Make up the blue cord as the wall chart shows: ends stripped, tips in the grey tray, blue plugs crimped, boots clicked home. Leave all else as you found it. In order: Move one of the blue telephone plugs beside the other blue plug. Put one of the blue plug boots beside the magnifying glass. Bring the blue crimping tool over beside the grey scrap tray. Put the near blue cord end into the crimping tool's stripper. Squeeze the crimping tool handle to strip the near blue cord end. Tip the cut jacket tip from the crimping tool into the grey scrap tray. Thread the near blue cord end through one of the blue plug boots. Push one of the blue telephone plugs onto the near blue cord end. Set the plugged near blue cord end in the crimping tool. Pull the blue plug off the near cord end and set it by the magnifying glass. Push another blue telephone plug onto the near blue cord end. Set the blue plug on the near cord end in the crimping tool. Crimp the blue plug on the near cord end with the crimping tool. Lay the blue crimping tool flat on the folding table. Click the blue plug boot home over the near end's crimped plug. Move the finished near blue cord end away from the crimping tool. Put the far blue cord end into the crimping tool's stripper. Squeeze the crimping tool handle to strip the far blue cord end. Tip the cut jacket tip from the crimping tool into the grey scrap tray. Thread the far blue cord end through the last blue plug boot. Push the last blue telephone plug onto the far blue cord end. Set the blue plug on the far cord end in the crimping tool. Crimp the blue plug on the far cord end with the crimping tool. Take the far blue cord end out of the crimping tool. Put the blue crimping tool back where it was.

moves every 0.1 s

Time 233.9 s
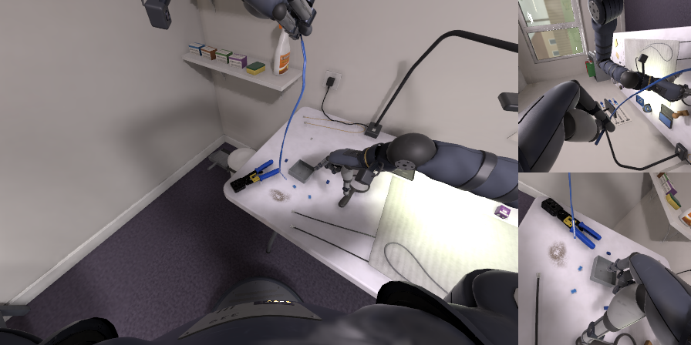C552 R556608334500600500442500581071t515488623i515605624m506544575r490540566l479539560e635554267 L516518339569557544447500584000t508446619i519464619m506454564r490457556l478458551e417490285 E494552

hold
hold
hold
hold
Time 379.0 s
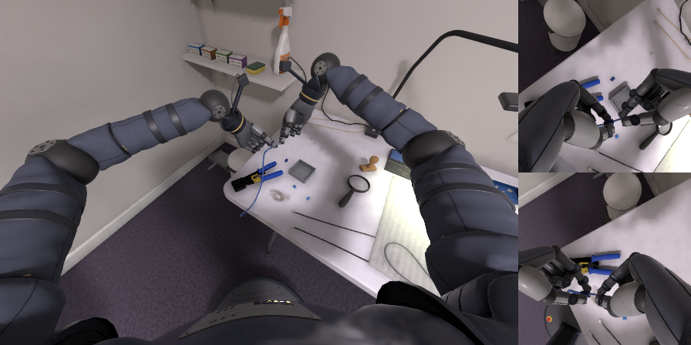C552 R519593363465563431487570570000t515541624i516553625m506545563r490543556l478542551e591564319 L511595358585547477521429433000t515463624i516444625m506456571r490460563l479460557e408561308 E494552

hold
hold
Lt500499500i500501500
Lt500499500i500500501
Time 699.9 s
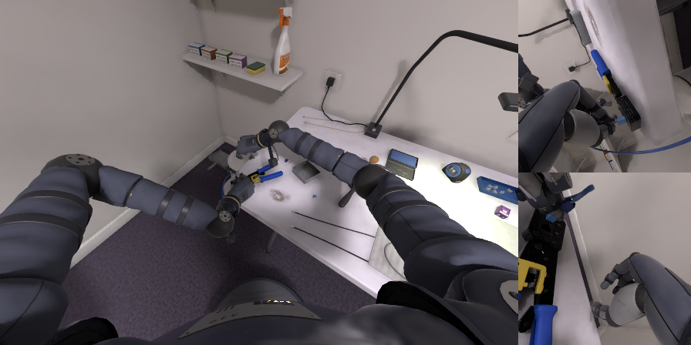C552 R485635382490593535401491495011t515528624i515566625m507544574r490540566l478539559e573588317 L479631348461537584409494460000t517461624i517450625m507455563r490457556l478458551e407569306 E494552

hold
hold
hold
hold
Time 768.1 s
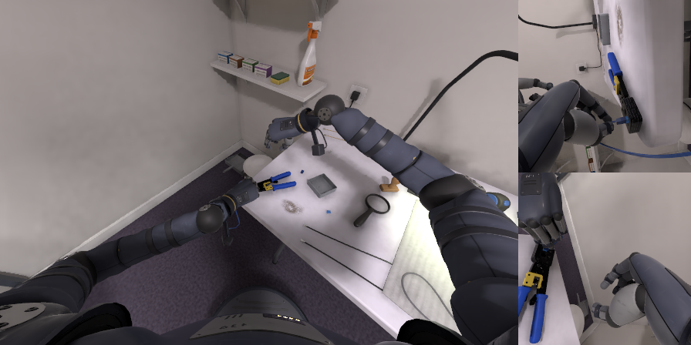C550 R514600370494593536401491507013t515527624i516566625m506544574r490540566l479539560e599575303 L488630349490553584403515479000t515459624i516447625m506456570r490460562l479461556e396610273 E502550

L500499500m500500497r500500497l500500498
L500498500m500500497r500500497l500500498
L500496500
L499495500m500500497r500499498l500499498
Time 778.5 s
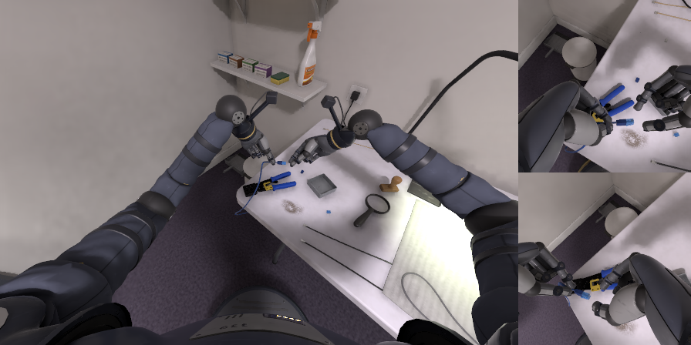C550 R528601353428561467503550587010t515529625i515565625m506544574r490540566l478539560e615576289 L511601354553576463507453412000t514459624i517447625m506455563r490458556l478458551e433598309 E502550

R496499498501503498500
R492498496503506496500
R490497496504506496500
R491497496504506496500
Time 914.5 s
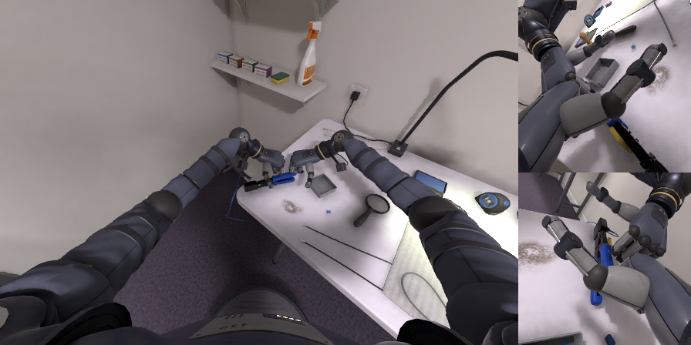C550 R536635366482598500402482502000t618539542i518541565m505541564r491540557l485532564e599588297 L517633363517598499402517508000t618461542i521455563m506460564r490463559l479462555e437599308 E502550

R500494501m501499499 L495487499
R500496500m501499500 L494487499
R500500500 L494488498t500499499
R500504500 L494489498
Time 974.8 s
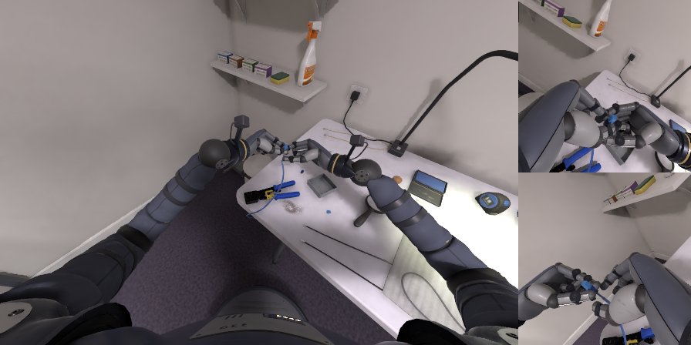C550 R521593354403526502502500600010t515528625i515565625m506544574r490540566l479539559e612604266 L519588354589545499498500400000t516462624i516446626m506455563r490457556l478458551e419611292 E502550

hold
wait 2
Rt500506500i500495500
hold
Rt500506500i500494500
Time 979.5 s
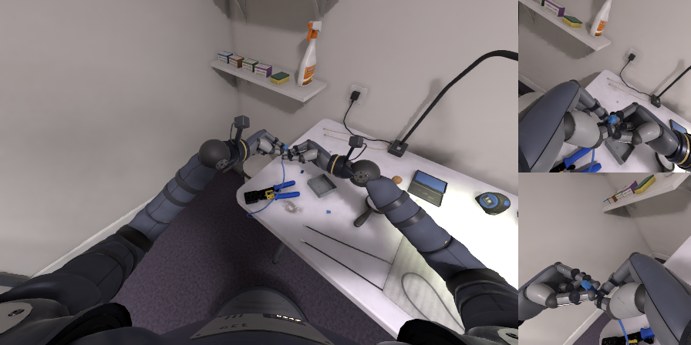C550 R521594354403526502502500600000t516538624i517550625m506545563r490544556l478542550e612604266 L519589354589546498498500400000t515463624i516446626m506455563r490457556l478458551e419611292 E502550

Rt501513497i502492497
Rt501515496i502489496
hold
hold
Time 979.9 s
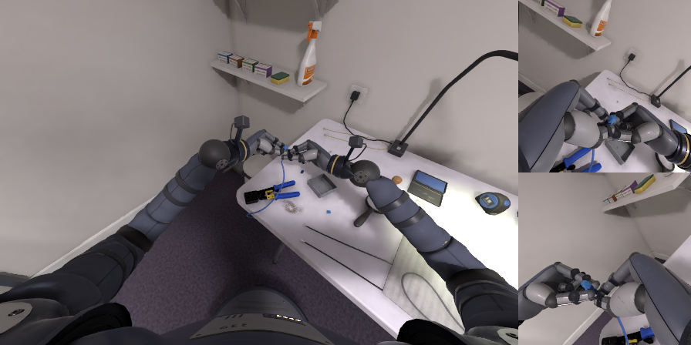C550 R521594354403526502502500600000t516538625i517550625m506545563r490544556l478542550e612604266 L519589354589545499498500400000t515463624i516446626m506455563r490457556l478458551e419611292 E502550

R499498500
R499497500
R500497499
hold
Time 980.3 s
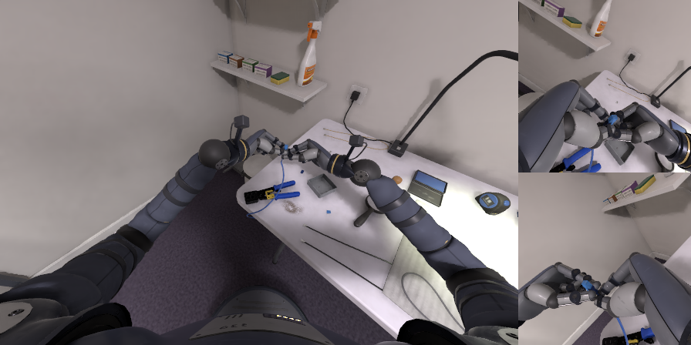C550 R521594354403526502502500600000t515538625i517550625m506545563r490544556l478542550e612604266 L519588354589545499498500400000t515463624i516447626m506455563r490457556l478458551e419611292 E502550

Rt501516496i502488496
hold
hold
hold
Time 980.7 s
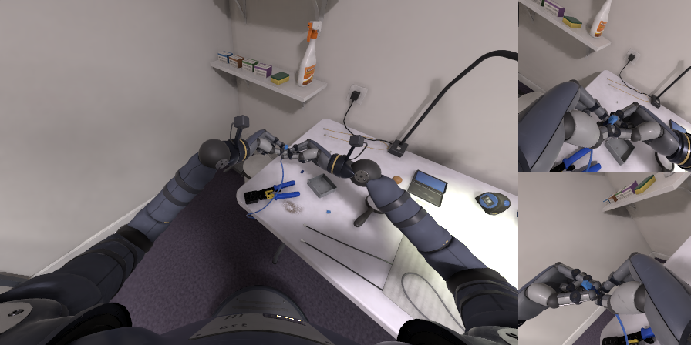C550 R521594354403526502502500600000t515540626i518552626m506545563r490544556l478542550e612604266 L519588354589545499498500400000t515463624i516447626m506455563r490457556l478458551e419611292 E502550

hold
Lt500494498i501506498
Lt499500500i500501500
Lt500501500i500498500
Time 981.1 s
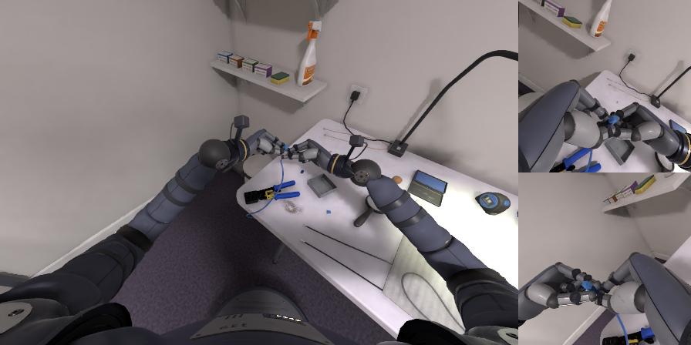C550 R521594354403526502502500600000t515540626i518552626m506545563r490544556l478542550e612604266 L519588354589545499498500400000t515464624i516446626m506455563r490457556l478458551e419611292 E502550

Lt500502500i500497500
Lt500503500i499496500
Lt500507500i498489500m500500502r500501502l500501501
Lt500509500i498487499m500502506r500500504l500500503
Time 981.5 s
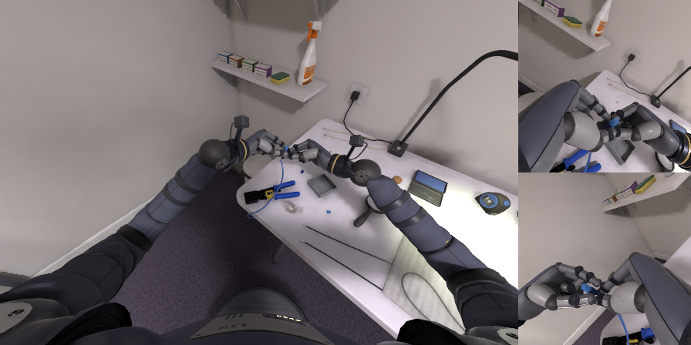C550 R521593354403526502502500600000t514540626i518552626m506545563r490544556l478542550e612604266 L519588354589545499498500400009t515470625i515439626m506455564r490458557l478459552e419611292 E502550

Li499488499m500501504r500501504l500501504
Lt500501500i500497500m500501506r500503504
Lt500498500i500502500m500500505r500502504l501503504
Lt500497500m500500505r500501505l501502503
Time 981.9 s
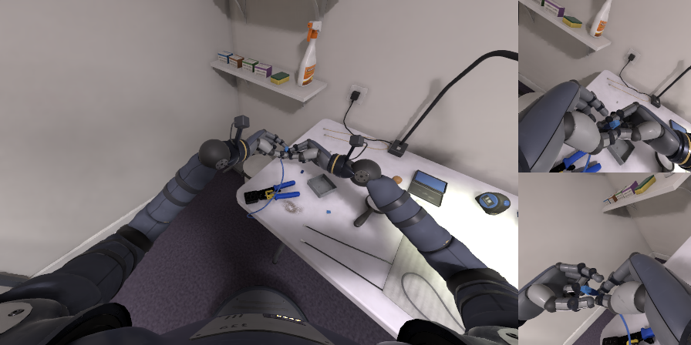C550 R521593354403526502502500600000t514540626i518552626m506545563r490544556l478542550e612604266 L519588354589545499498500400013t515473624i515433625m507457571r490460563l479461557e419611292 E502550

Ll501501503
Lm500500502
Ll500500501
hold
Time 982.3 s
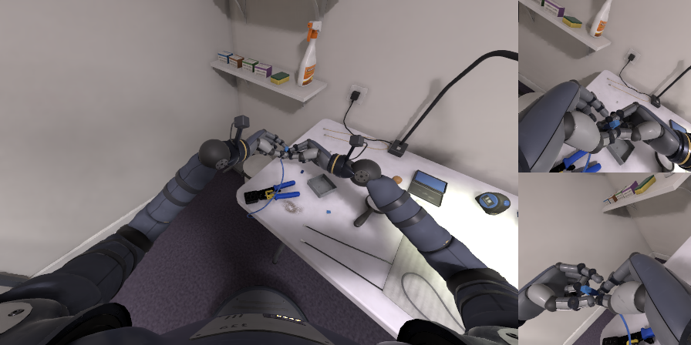C550 R521593354403526502502500600000t514540626i518552626m506545563r490544556l478542550e612604266 L519588354589545499498500400012t515472625i515434625m507457574r490460566l479461559e419611292 E502550

hold
L495497500
L489494500
Rt504514495 L480490500
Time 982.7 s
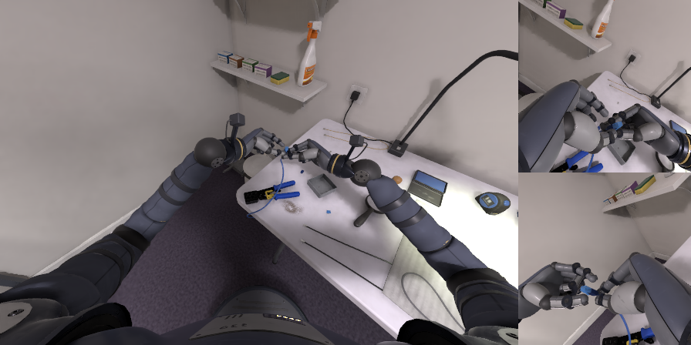C550 R521593354403526502502500600000t514540626i518552626m506545563r490544556l478542550e612604266 L516587354589545499498500400012t515472625i515434625m507457574r490460566l479461559e417611292 E502550

L474488501499500501500
R499499500 L473488502497501506500
L475490504494501512500
R500497500500501500500 L475494506492501515500e484469519
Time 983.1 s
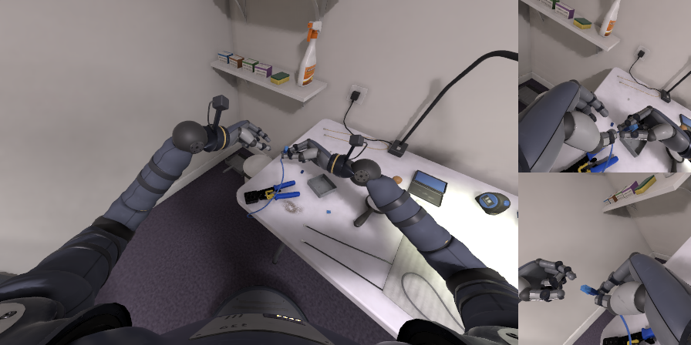C550 R521593354403526502502500600000t515540625i518552626m506545563r490544556l478542550e612604266 L504582355583555495498494400012t515472625i515434625m507457574r490460566l479461559e409603295 E502550

R500495500 L475498507491501515500e486470517
R499493500500501500500 L475500508491501515500
R499491500500502500500 L475502509491500515500
R499489500500502500500 L475504510492500515500
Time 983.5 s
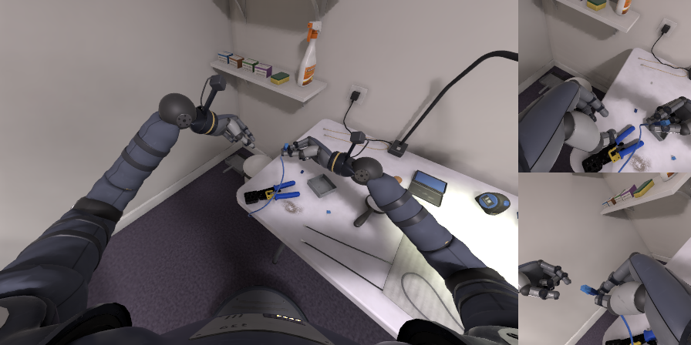C550 R521590354403526504505500600000t515540625i518552626m506545563r490544556l478542550e612604266 L492584358569571486501480402012t515472625i515434625m507457574r490460566l479461559e404592301 E502550

R499488500500502500500 L477505510492501515500
R498487500500503500500 L477506510492501515500
R498486500500503500500 L477507510492501515500
R499484501500503500500 L477507510492501515500
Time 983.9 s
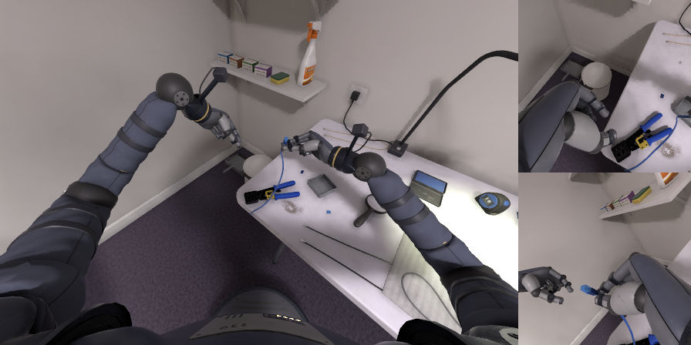C550 R520584355404526508509500600000t515540625i518552626m506545563r490544556l478542550e611604268 L481587362551582475505469405012t515472625i515434625m507457574r490460566l479461559e404583306 E502550

R498483500500503500500 L478508510491501516500
R498482500500504500500 L478509511491500516500
R498480500500504500500 L479509511492500515500
R498479501500504500500 L479509511492501515500
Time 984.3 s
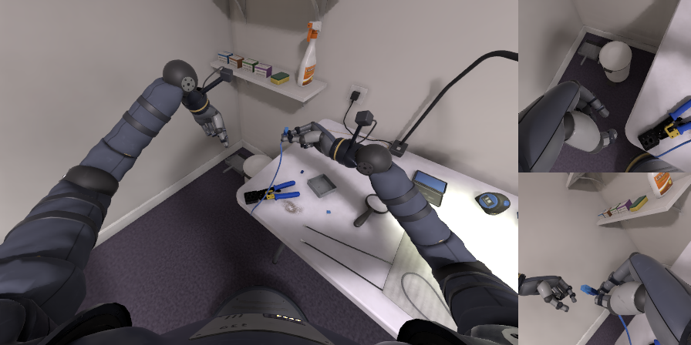C550 R519576355404526514514500599000t515540625i518552626m506545563r490544556l478542550e608605271 L471591367532588464512458410012t515472625i515434625m507457574r490460566l479461559e406576311 E502550

R497478500500504500500 L481509509493502515500e504480509
R497478500500504500500 L492508499500506512500e496484503
R497477500500504500500 L503506488507511509500e493494498
R497476500501505500500 L509505482510514508500e493501496
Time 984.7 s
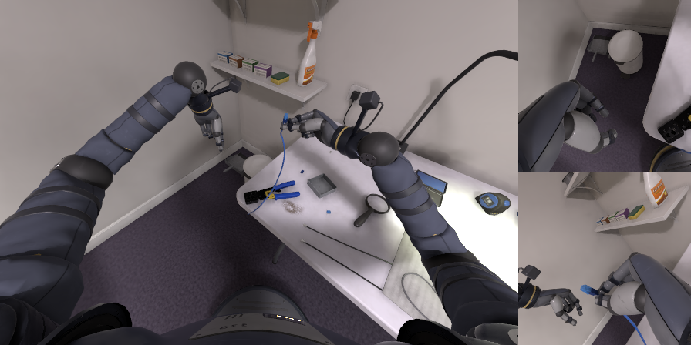C550 R518566355405526520521500598000t515540625i518552626m506545563r490544556l478542550e605604277 L468595365512592464509463408012t515472625i515434625m507457574r490460566l479461559e406570312 E502550

R497476500501505500500 L511505482510514507500e495502497
R497476500500505500500 L513506483509514507500
R498475500500505500500 L514506484509514508500
R497475500500505500500e493487519 L515505484509514507500
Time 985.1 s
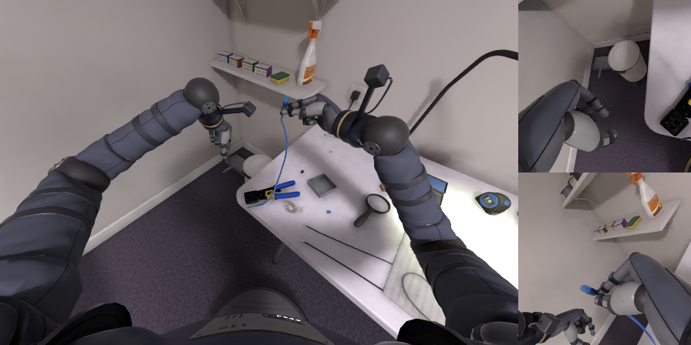C550 R517555356407525527528500596000t515540625i518552626m506545563r490544556l478542550e601601284 L473597358494597477492476403012t515472625i515434625m507457574r490460566l479461559e405571312 E502550

R497475500500505500500 L515504484509514507500
R497476500500504500500 L516505485510514507500
R497476501500504500500 L517505487510514507500
R497476501500505500500 L518504488509514508500
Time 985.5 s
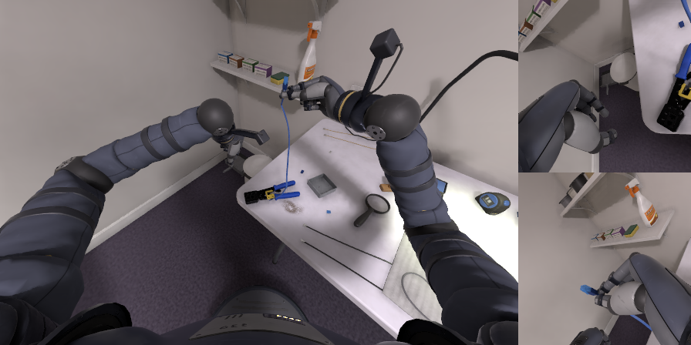C550 R516545356409526534535500594000t515540625i518552626m506545563r490544556l478542550e598596292 L480599353480598494473489404012t515472625i515434625m507457574r490460566l479461559e407572312 E502550

R497477500500505500500 L518503488509514508500
R497478500500505500500 L518503489509514507500
R497478500500504500500 L519503489509514507500
R497479500500504499500 L519504490509514507500
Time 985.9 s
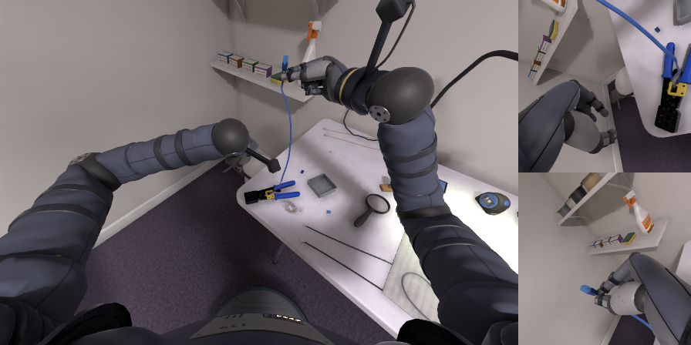C550 R515535357412526540541500591000t515540625i518552626m506545563r490544556l478542550e593589300 L487601348470594513454497411012t515472625i515434625m507457574r490460566l479461559e411571315 E502550

R498480500500504499500 L519504491509514507500
R498481501500504500500 L519503492510514508500
R498482501500504500500 L520502493510514508500
R498484500500503500500 L520502494509515507500
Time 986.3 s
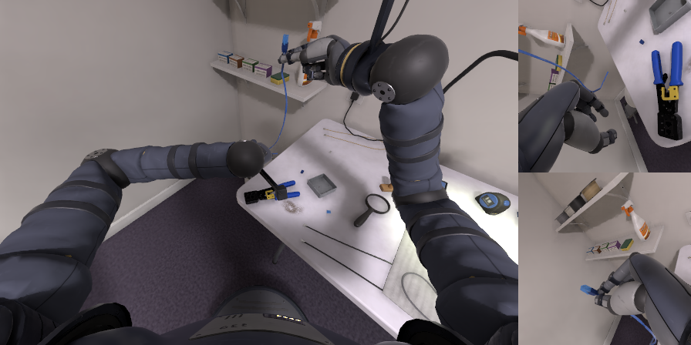C550 R514527357415526545547500589000t515540625i518552626m506545563r490544556l478542550e589582306 L496602346464587534436503423012t515472625i515434625m507457574r490460566l479461559e417571317 E502550

R498485500500503500500 L519502494509515507500
R498486500500503500500t505514496e497486507 L519502494509514507500e512494506
R498488500500502500500 L519502494510514507500
R499490500500502500500 L519502495510514507500
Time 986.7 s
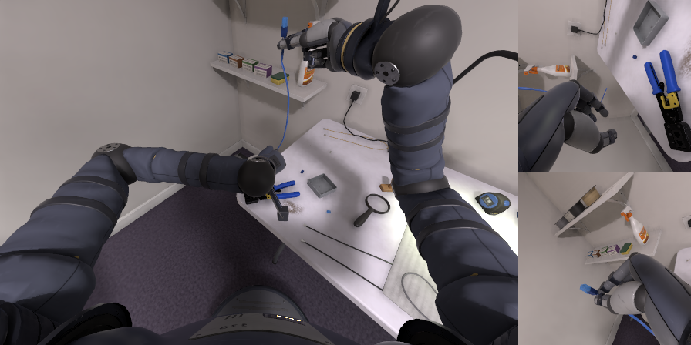C550 R513521357416526548550500587000t516540626i518552626m506545563r490544556l478542550e587576309 L504602344464577553420505440012t515472625i515434625m507457574r490460566l479461559e422569319 E502550

R499491500500502500500 L519502496509514507500e512503502
R499492500 L519502497509514508500
R499494500500501500500 L519502497509514508500
R500496500 L519501497510514507500
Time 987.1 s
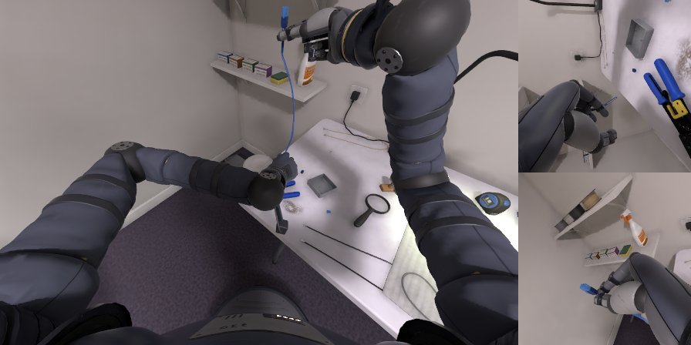C550 R513518357417526550552500586000t516540626i518552626m506545563r490544556l478542550e586573311 L513602344469564570409502458012t515472625i515434625m507457574r490460566l479461559e428569321 E502550

R500498500 L517501498509514506500
L511501499505509504500
hold
hold
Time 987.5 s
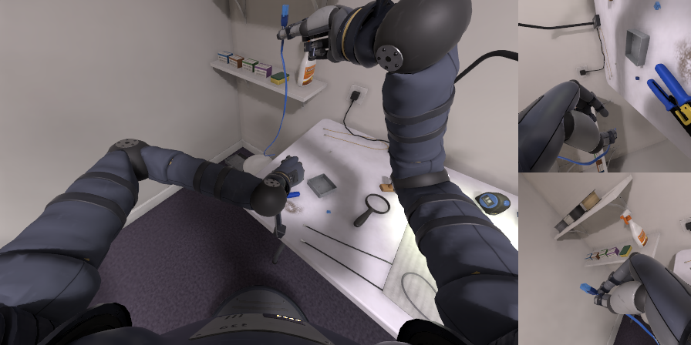C550 R513518358417526550552500586000t516540626i518552626m506545563r490544556l478542550e585572311 L517602344474557578405500468012t515472625i515434625m507457574r490460566l479461559e430567321 E502550

hold
hold
hold
Rt503515495
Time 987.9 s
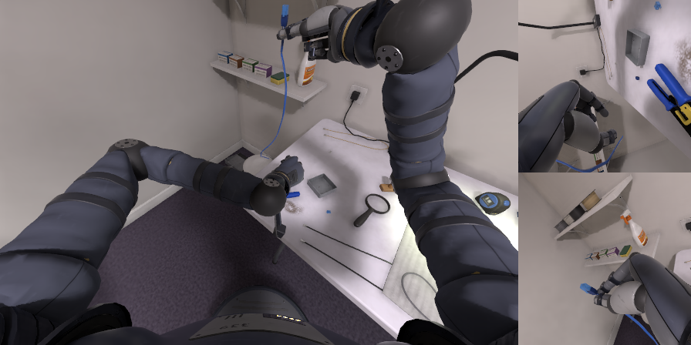C550 R513518358417526550552500586000t516540626i518552626m506545563r490544556l478542550e585572311 L517602344474558577405500468012t515472625i515434625m507457574r490460566l479461559e430567321 E502550

hold
hold
hold
hold
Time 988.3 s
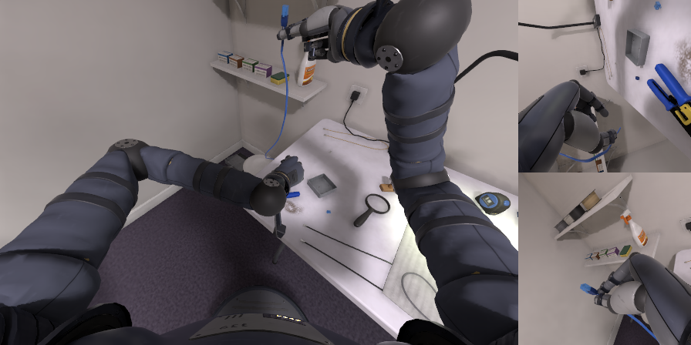C550 R513518358417526550552500586000t516540626i518552626m506545563r490544556l478542550e585572311 L517602344474558577405500468012t515472625i515434625m507457574r490460566l479461559e429568321 E502550

hold
hold
hold
hold
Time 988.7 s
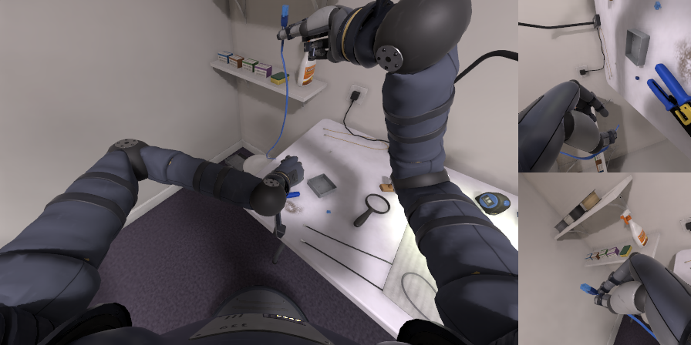C550 R513518358417526550552500586000t516540626i518552626m506545563r490544556l478542550e585572311 L517602344474558577405500468012t515472625i515434625m507457574r490460566l479461559e429568321 E502550

hold
hold
hold
hold
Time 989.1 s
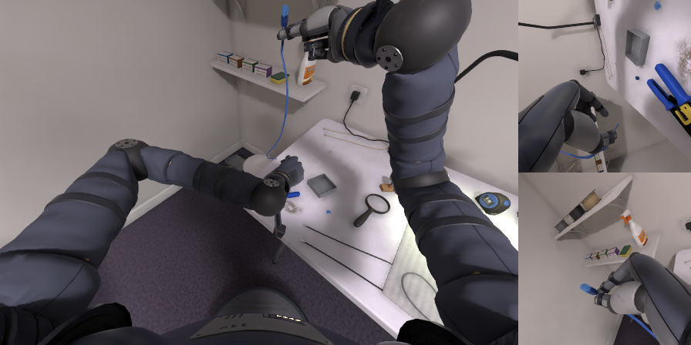C550 R513518358417526550552500586000t516540626i518552626m506545563r490544556l478542550e585572311 L517602344474558577405500468012t515472625i515434625m507457574r490460566l479461559e429568321 E502550

hold
L499501504505497495500
L497502508509495490500
L496503509511495488500
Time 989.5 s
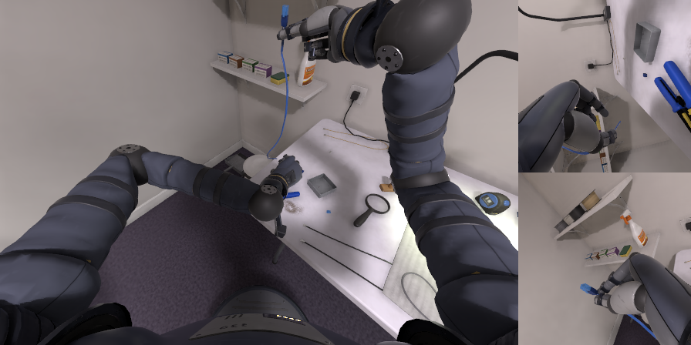C550 R513518358417526550552500586000t516540626i518552626m506545563r490544556l478542550e585572311 L516603346475553581408512464012t515472625i515434625m507457574r490460566l479461559e428571320 E502550

L497502509511495488500
L497502509511494488500
L497502509511494488500e500514495
L498502509512494488500e501513496
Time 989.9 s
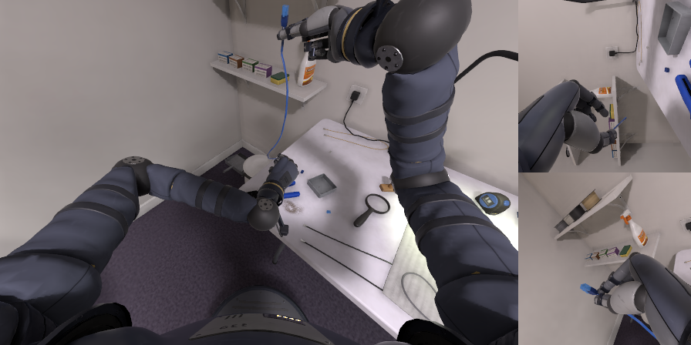C550 R513518358417526550552500586000t516540626i518552626m506545563r490544556l478542550e585572311 L515603350477544587415535460012t515472625i515434625m507457574r490460566l479461559e427578318 E502550

L498502509512494488500
L498503509511495488500
L498503509511495488500
L497502509511494488500
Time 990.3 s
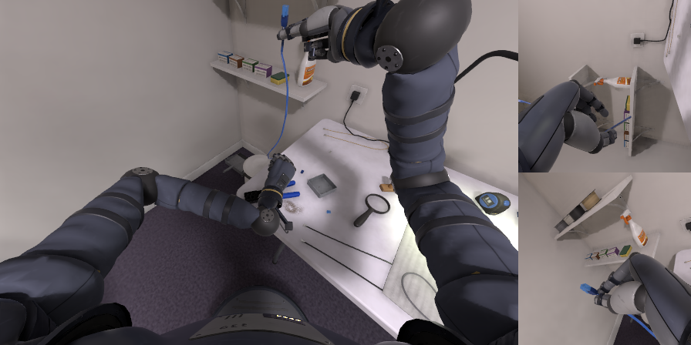C550 R513518358417526550552500586000t516540626i518552626m506545563r490544556l478542550e585572311 L514604355477533591427556461012t515472625i515434625m507457574r490460566l479461559e429584315 E502550

L498502509510495489500
L499501505506497494500
L499500501503499498500
R500499499 L500500500
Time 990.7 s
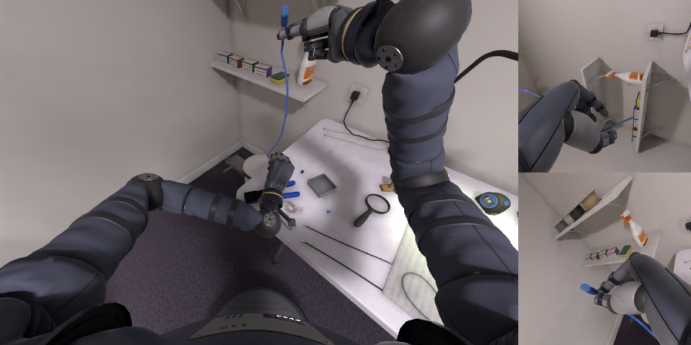C550 R513518358417526550552500586000t516540626i518552626m506545563r490544556l478542550e585572311 L513604357476528593434565463012t515472625i515434625m507457574r490460566l479461559e430588314 E502550

hold
L500500501
L499502504504500501500
L498505508508501502500e501498501
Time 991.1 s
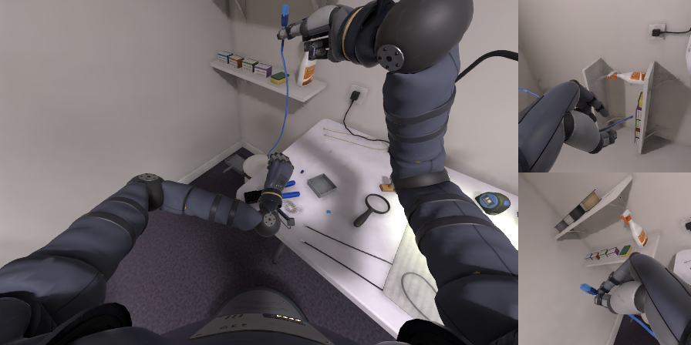C550 R513518357417526550552500586000t516540626i518552626m506545563r490544556l478542550e585572311 L513605358475523594433566466012t515472625i515434625m507457574r490460566l479461559e430588314 E502550

L497507509510501502500e501498501
L497505509510501501500
L499504506506501501500
L500501502
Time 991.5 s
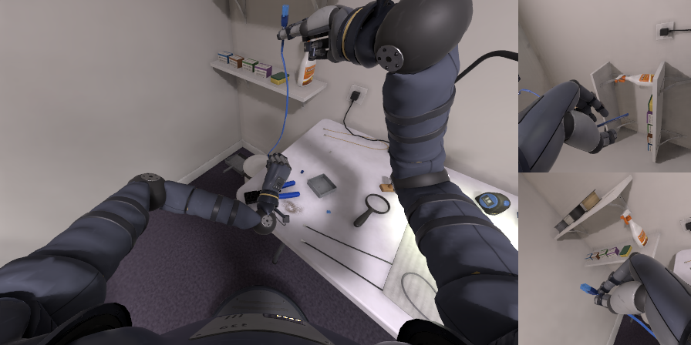C550 R513518357417526550552500586000t516540626i518552626m506545563r490544556l478542550e585572311 L512606361477512596431568475012t515472625i515434625m507457574r490460566l479461559e431588314 E502550

hold
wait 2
Lt500495500i500505500
R500500500
Lt500495500i500505500
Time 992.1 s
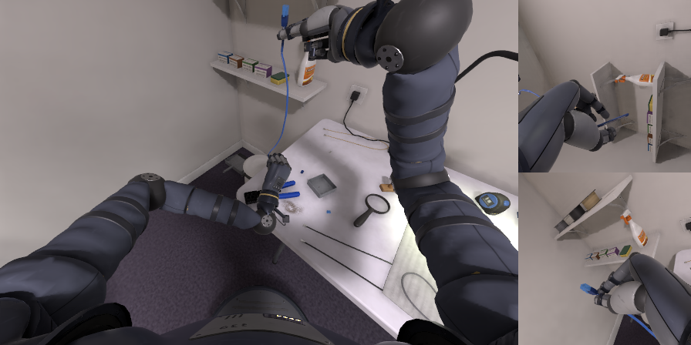C550 R513518357417526550552500586000t516540626i518552626m506545563r490544556l478542550e585572311 L512606361477512596431568475005t515467625i515438625m507457574r490460566l479461559e431588314 E502550

Lt500495500i500505500
Lt500495500i501505500
Lt500495500i501505500
Lt500495500i501505500
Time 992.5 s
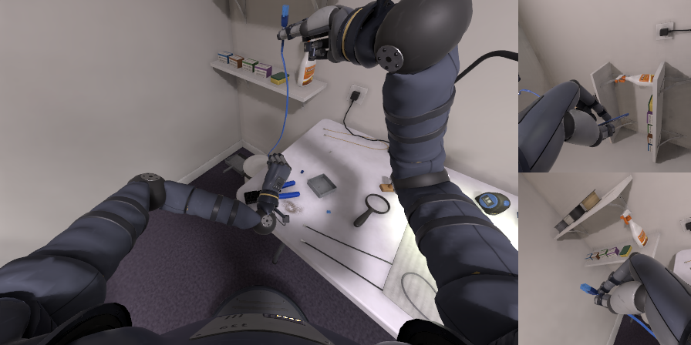C550 R513518357417526550552500586000t516540626i518552626m506545563r490544556l478542550e585572311 L512606361477512596431568475000t515462625i516444626m507457574r490460566l479461559e431588314 E502550

Lt500495500i500505500
Lt500498499
Lt501496498i501505498m500500499r500500499l500499499
Lt501493498i501507498m500500497r500500497l500499498
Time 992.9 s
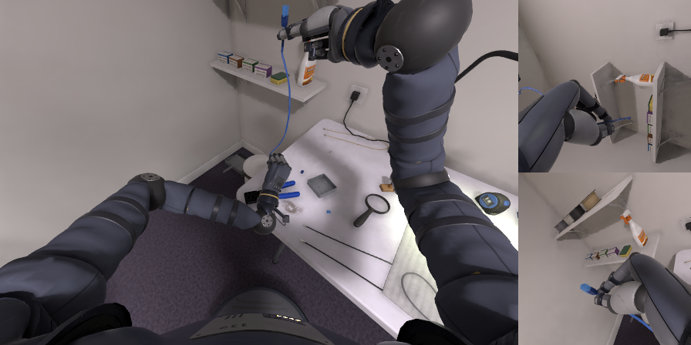C550 R513518357417526550552500586000t516540626i518552626m506545563r490544556l478542550e585572311 L512606361477512596431568475000t515460624i516447626m507456573r490460565l479461559e431588314 E502550

Ll501500497
Lm500500497r500500497l500500498
Lm500500497r500499498l500499498
hold
hold
